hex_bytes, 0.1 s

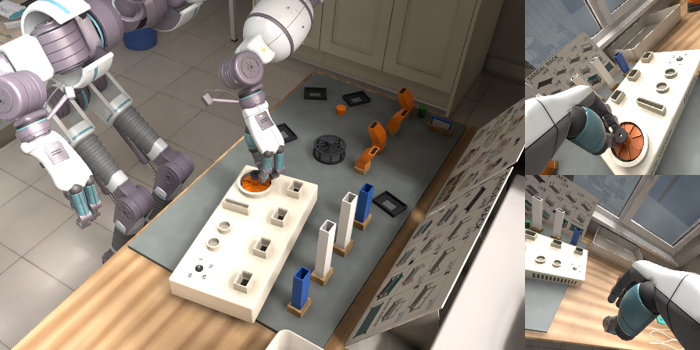R -352 843 810, 0 100 0, 66 0 -75, 28, tips 21 34 153, 29 82 154, 6 83 154. L 13 960 1050, 1 100 0, -61 0 79, 0, tips 16 -51 152, 34 -68 155, 8 -66 154. Base. Camera 1077, 1 68 73, 100 -1 0

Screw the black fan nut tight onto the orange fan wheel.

800800800800800800C3F8008008008008008008008008008008008008008028A7FF08008008008008008008008008007FF7FF7FD
